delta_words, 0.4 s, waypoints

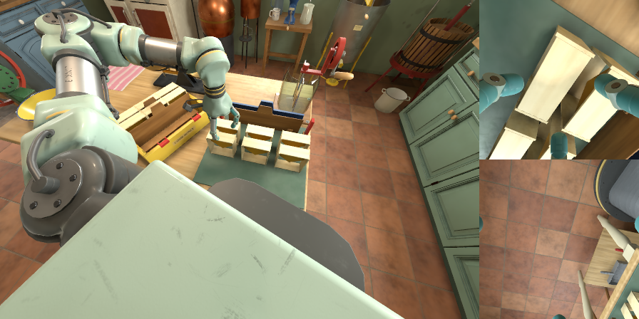R 531 263 -88, 0 100 0, -85 0 53, 142, tips 0 -82 147, 71 41 147, -71 41 147. L -70 446 402, 0 100 0, -71 0 70, 74, tips 0 45 147, 39 -22 146, -39 -22 147. Base. Head 32 59. Camera 1400, 0 86 51, 100 0 0

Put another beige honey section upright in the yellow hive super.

R right 0t500500500m500500500 L down 36t500500500i500500500m500500500 B500500500 E500500
